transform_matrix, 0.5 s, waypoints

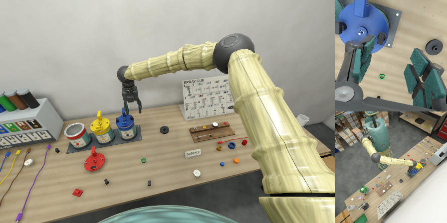R 777 198 230, 0 1 -100, 19 -98 -1, 60. Base. Camera 133 -1 817, 73 0 -68, -1 -100 0
matrix: 0.981 0.194 0.001 0.777 0.194 -0.981 0.006 0.198 0.003 -0.005 -1.000 0.230; gripper: 0.060
base: 0.000 0.000 0.000

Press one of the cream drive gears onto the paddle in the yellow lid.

matrix: 0.987 0.162 -0.003 0.791 0.162 -0.987 0.000 0.090 -0.003 -0.001 -1.000 0.211
